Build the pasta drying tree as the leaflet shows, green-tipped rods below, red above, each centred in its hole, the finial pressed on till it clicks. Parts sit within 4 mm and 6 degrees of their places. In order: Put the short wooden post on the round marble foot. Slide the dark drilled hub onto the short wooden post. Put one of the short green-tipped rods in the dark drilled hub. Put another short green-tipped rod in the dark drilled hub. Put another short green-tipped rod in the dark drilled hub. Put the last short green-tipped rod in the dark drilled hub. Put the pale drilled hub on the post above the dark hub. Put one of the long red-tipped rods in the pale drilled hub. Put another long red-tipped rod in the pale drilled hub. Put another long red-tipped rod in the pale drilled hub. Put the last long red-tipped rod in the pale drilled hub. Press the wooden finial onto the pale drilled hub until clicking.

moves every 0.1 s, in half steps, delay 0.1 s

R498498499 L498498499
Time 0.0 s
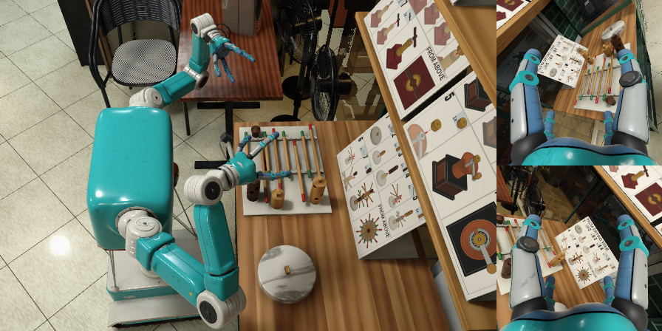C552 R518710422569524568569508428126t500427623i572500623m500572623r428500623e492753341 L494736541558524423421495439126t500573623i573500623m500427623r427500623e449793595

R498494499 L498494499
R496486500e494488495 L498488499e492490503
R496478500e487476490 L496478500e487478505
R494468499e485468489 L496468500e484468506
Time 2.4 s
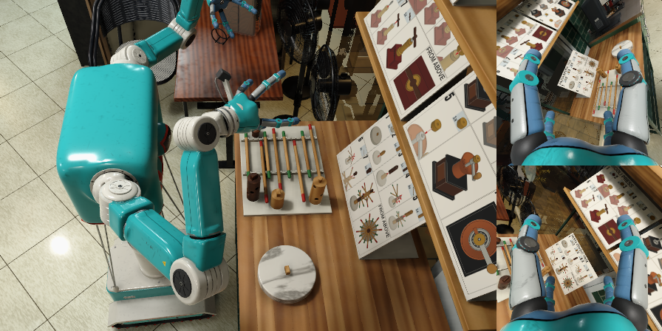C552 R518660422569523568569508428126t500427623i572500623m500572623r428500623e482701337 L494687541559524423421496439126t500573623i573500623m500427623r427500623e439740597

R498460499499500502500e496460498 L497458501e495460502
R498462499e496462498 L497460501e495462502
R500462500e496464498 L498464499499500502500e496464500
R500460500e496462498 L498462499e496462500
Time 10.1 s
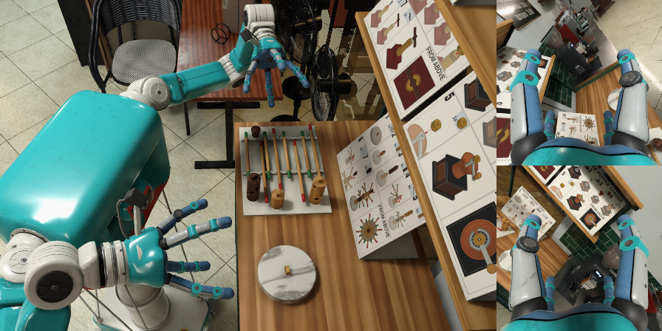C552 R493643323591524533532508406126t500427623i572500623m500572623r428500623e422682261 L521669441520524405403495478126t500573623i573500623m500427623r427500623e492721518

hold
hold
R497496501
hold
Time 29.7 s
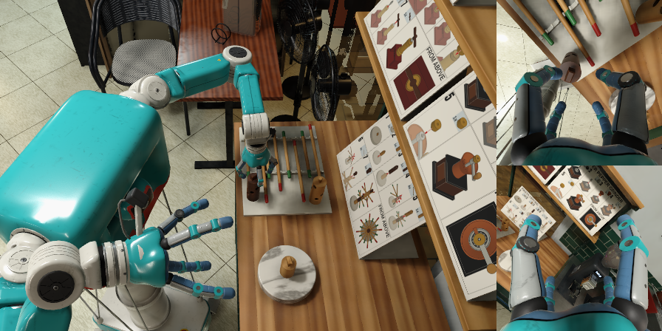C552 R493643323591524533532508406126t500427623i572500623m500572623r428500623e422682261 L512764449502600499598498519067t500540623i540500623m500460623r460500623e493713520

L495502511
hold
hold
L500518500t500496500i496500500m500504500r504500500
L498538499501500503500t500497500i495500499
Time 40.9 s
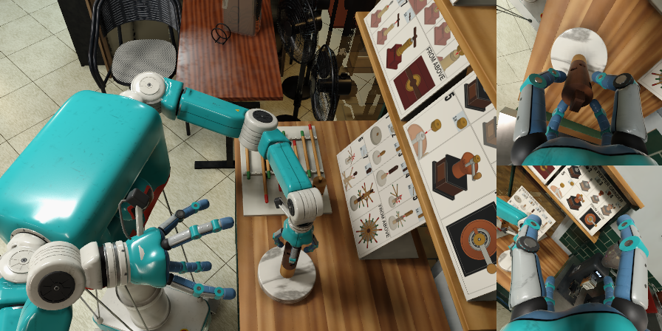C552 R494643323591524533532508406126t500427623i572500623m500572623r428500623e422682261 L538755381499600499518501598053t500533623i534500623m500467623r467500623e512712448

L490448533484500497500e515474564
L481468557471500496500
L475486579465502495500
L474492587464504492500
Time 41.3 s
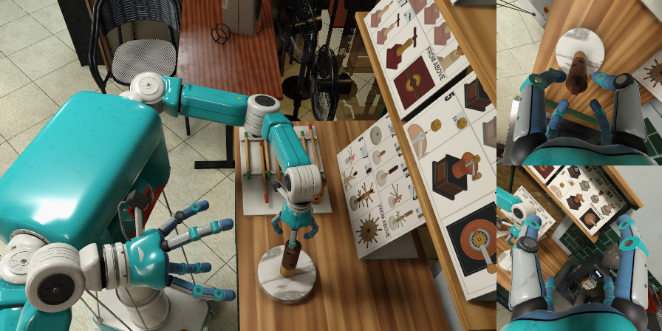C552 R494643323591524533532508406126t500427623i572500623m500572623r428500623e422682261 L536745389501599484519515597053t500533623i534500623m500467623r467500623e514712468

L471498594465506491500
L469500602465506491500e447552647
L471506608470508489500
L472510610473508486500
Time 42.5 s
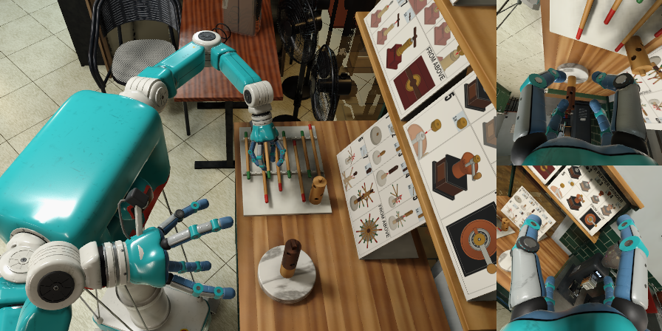C552 R493643323591524533532508406126t500427623i572500623m500572623r428500623e422682261 L521755455520583448544539581053t500533623i534500623m500467623r467500623e463709540

L472536597522508486500e420486526
L470536601525508487500e417496524
L467534602530508487500
L465536601532508488500
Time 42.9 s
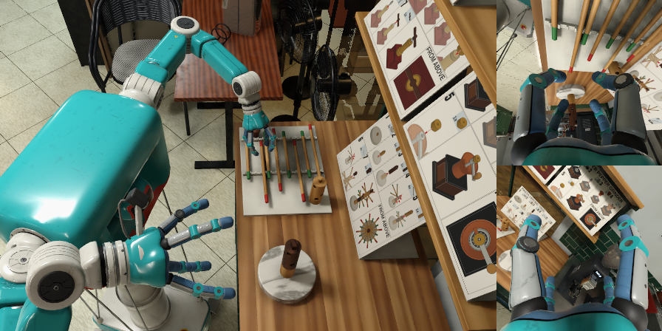C552 R493643323591524533532508406126t500427623i572500623m500572623r428500623e422682261 L515763477527588461553521582053t500533623i534500623m500467623r467500623e445707545

L463534597534508487500
L462532595538508489500
L459530591537506490500
L458528588536506492500e429514497
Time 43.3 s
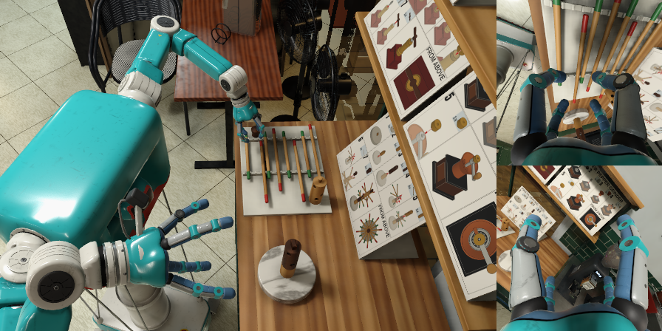C552 R493643323591524533532508406126t500427623i572500623m500572623r428500623e422682261 L508770498533593483559494581053t500533623i534500623m500467623r467500623e429709547

L462522575531504494500e435526493
L469514559526504496500e445532491
L481506533516502498500e466522493
L492502512
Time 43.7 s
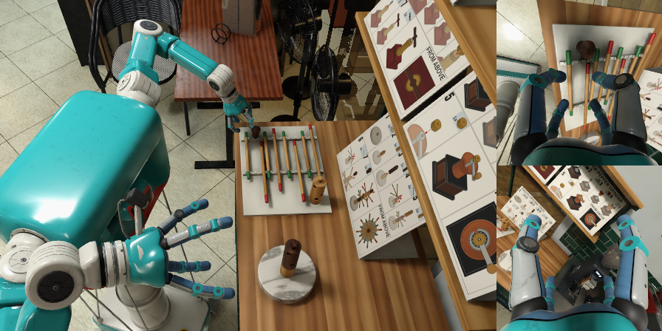C552 R493643323591524533532508406126t500427623i572500623m500572623r428500623e422682261 L501775513537593501561475575053t500533623i534500623m500467623r467500623e417714545

hold
hold
hold
hold
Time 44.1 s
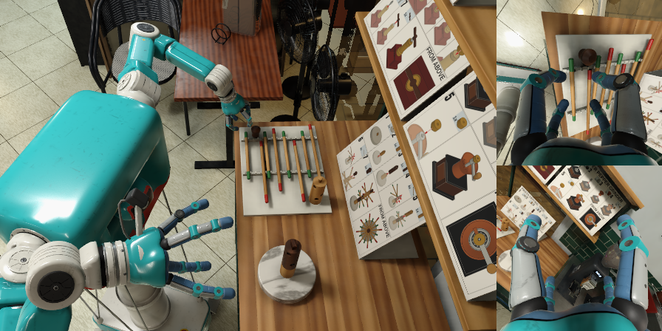C552 R493643323591524533532508406126t500427623i572500623m500572623r428500623e422682261 L500775514537593502561474575053t500533623i534500623m500467623r467500623e417714545

L501498498
hold
hold
hold
L500518489501500498500t500492500i493500500m500507500r507500500
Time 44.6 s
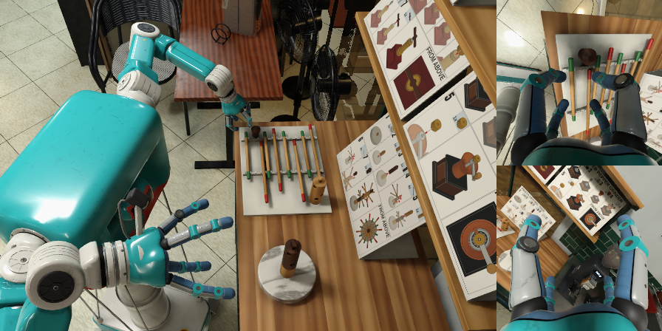C552 R493643323591524533532508406126t500427623i572500623m500572623r428500623e422682261 L500775514537593502561474575053t500533623i534500623m500467623r467500623e417714545

L503540479t500497500i498500500m500502500r502500500
L506556472t500493498i489500497m500511497r510500498
L507564470t500495500i495500500m500505500r504500500
L509558475
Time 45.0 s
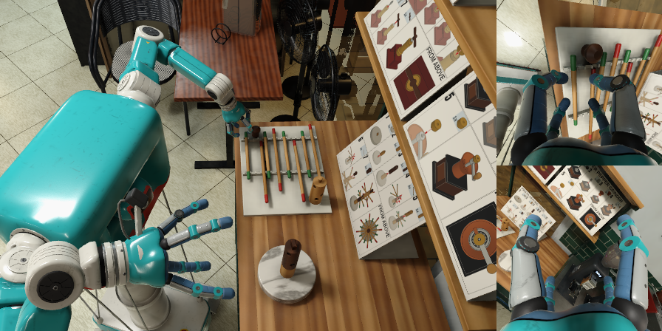C552 R493643323591524533532508406126t500427623i572500623m500572623r428500623e422682261 L501785509537593503561474575040t500527622i527500622m500474622r473500622e422721545

L510548487t500497501i498500501m500502501r502500501e513542491
L511538496i497500501r503500501
L511532500t500494497i491500497m500509497r509500497
L506518501t500499500i498500500m500501500r502500500
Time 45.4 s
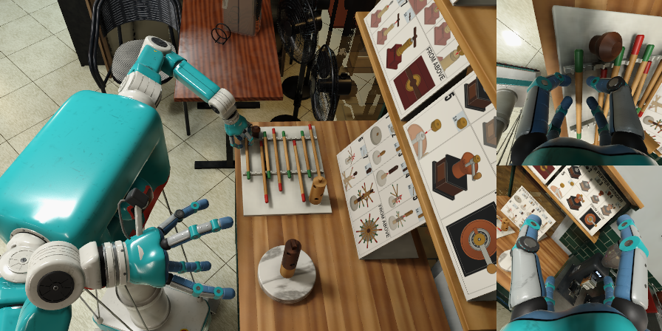C552 R493643323591524533532508406126t500427623i572500623m500572623r428500623e422682261 L504795506537593502561474575033t500523623i524500623m500476623r476500623e425728543

Lt500501501
hold
Lt500501500i503500501
hold
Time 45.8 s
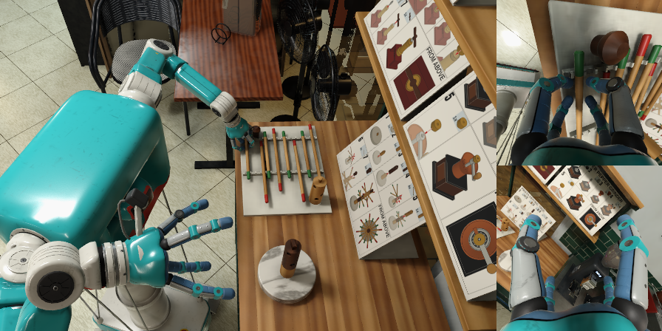C552 R493643323591524533532508406126t500427623i572500623m500572623r428500623e422682261 L504797506537593502561474575032t500523623i521500622m500477623r477500623e425728543

Li504500501
L499498502
hold
Li504500501
Li504500502
Li505500502
hold
Lt500496500i497500500m500504500r504500500
Li496500500
Lt500496500i496500500m500504500r505500500
Lt500496500i496500500m500504500r505500500
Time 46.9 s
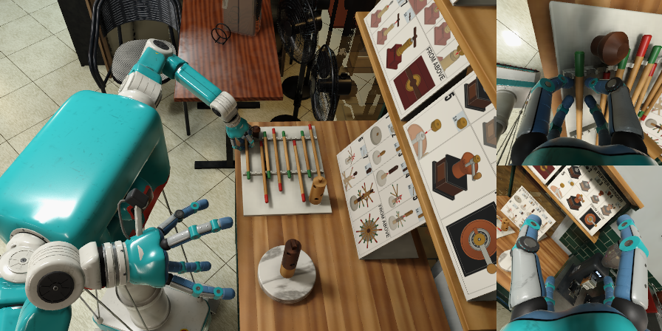C552 R493643323591524533532508406126t500427623i572500623m500572623r428500623e422682261 L504797507537593503561474575026t500519623i519500623m500480623r480500623e425728543

L500498500t500496500i496500500m500504500r505500500
Lt500496500i495500500m500504500r505500500
Lt500501500i501500500m500504500r501500500
Lt500497499i496500498m500504499r505500498
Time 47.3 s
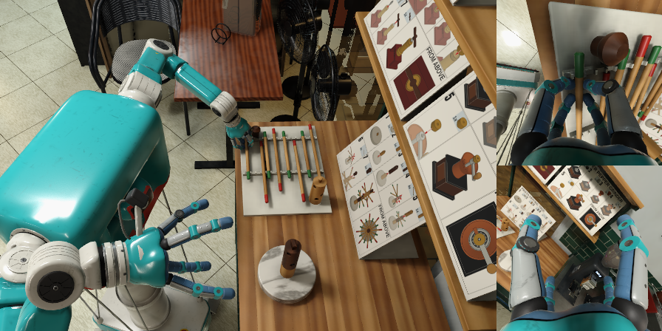C552 R493643323591524533532508406126t500427623i572500623m500572623r428500623e422682261 L504797507537593502561474575019t500516623i516500624m500483623r484500624e425728543

Lt500491495i487500493m500512494r513500493
Lt500485492i479500488m500519489r521500488
Lt500485491i478500487m500521487r522500486
Lt500486492m500519488r521500487
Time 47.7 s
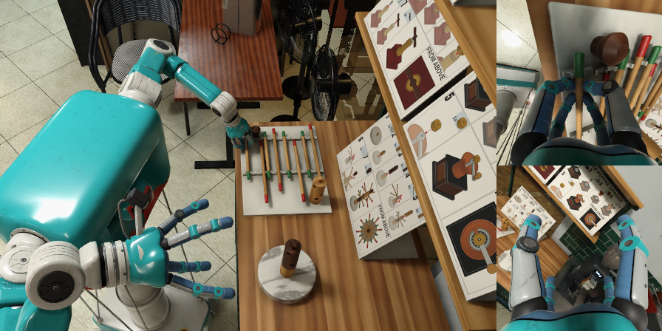C552 R493643323591524533532508406126t500427623i572500623m500572623r428500623e422682261 L504797507537593502561474575014t500514622i514500622m500486622r486500622e425728543

Li480500488
Lt500487493
hold
L498488499
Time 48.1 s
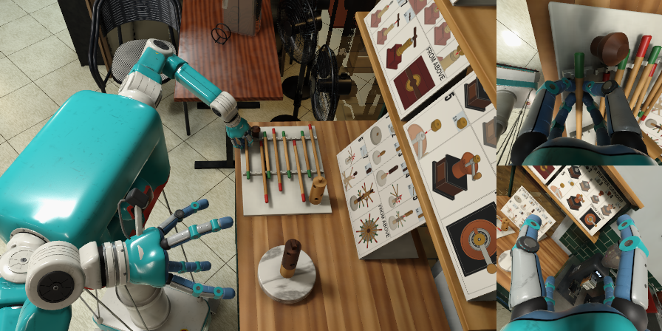C552 R493643323591524533532508406126t500427623i572500623m500572623r428500623e422682261 L504797507537593502561474575014t500514622i514500622m500486622r486500622e425728543

L498472499
L501462494
L504460486497498503500
L511460466490494508500
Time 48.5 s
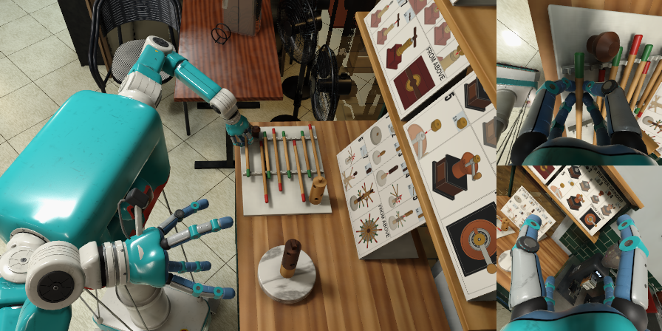C552 R493643323591524533532508406126t500427623i572500623m500572623r428500623e422682261 L504791506537593502560474575014t500514622i514500622m500486622r486500622e427725544

L520460437480490515500
L527464416478486519500
L529464406480484520500e597532480
L530462399485484519500e606540469
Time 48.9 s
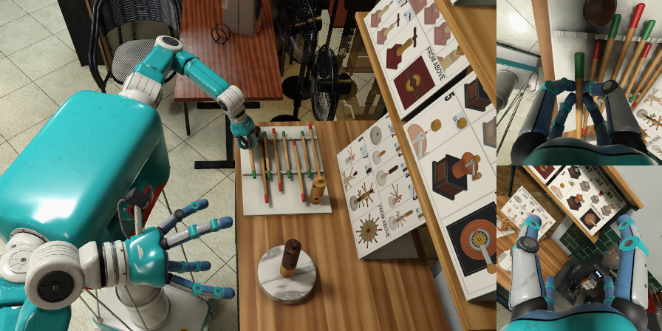C552 R493643323591524533532508406126t500427623i572500623m500572623r428500623e422682261 L509784491527596493556491583014t500514622i514500622m500486622r486500622e443728542

L529464397490484517500e611544458
L529466397497484512500e613544444
L531470398502488505500e610544431
L533472394506492501500e611538419
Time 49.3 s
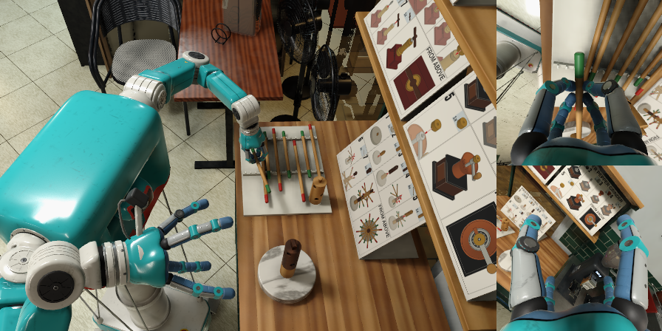C552 R493643323591524533532508406126t500427623i572500623m500572623r428500623e422682261 L515777469517598490546501589014t500514622i514500622m500486622r486500622e467737530

L531474393510496493500e614508418
L531476393515502487500e616478418
L530482395519510482500e610464412
L527486407518512480500e591462414
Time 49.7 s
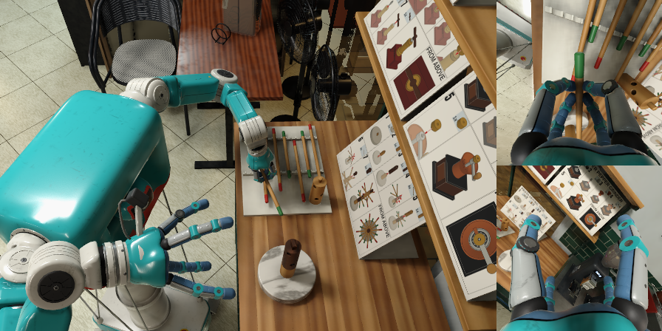C552 R493643323591524533532508406126t500427623i572500623m500572623r428500623e422682261 L521773446523597500545490589014t500514622i513500622m500486622r486500622e491735511

L520488428515512481500e567466429
L511492457510510487500e538478454
L504496482504506495500
hold
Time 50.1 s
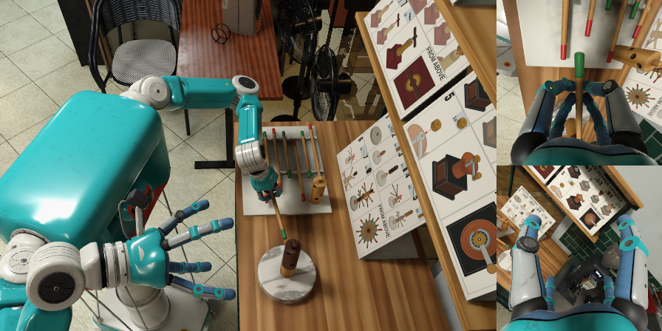C552 R494643323591524533532508406126t500427623i572500623m500572623r428500623e422682261 L525771433534594507550475583014t500514622i513500622m500486622r486500622e501730501

Li480501489r521501488
Li480501489r521501488
L498498499i480501489r521501488
L500500496i480501489r521501488e506490496
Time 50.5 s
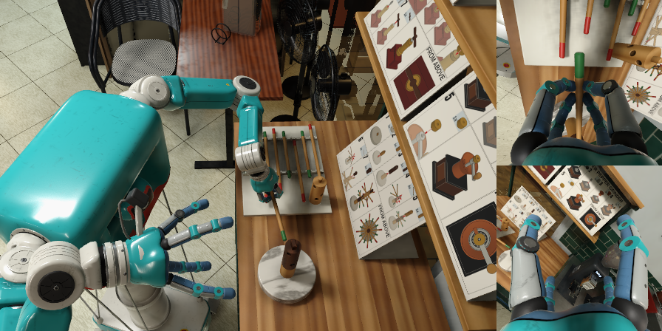C552 R494643323591524533532508406126t500427623i572500623m500572623r428500623e422682261 L525771433534594507550476583014t500514622i513500622m500486622r486500622e501730501

L501502492i480501488r521501487e508490493
L504502491i480501488r521501487e509488491
L502504490i480502488r521501487e508490493
L501504492i480502488r521502487
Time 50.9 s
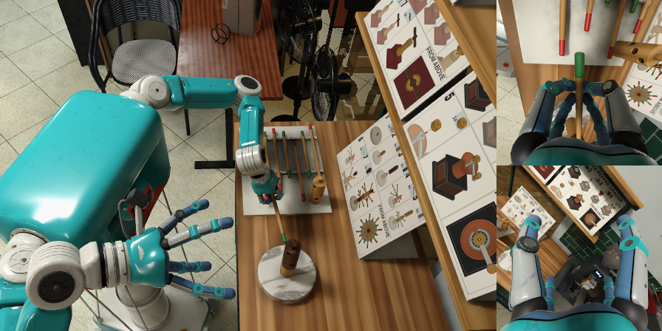C552 R494643323591524533532508406126t500427623i572500623m500572623r428500623e422682261 L526772431534594507550476583014t500514622i513500622m500486622r486500622e502728499

L502502490500498500500i480502488r521502487
L502502490i480502488r521502487
L501502492i480502488r521502487
L501502492i480502488r521502487
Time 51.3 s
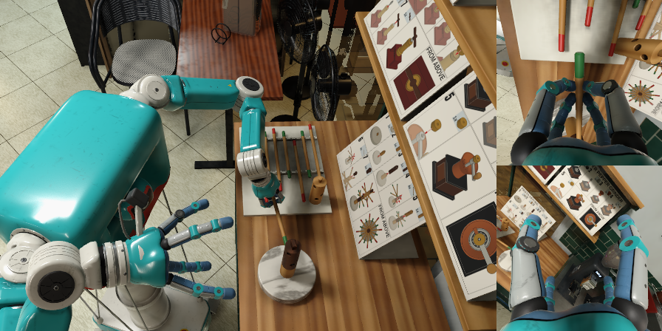C552 R494643323591524533532508406126t500427623i572500623m500572623r428500623e422682261 L527774429534594508549475583014t500514622i513500622m500486622r486500622e503729497

L502500490i480502488r521502487
L500498489i480502488r521502487
L500498489i480502488r521502487
L502498490i480502488r521502487
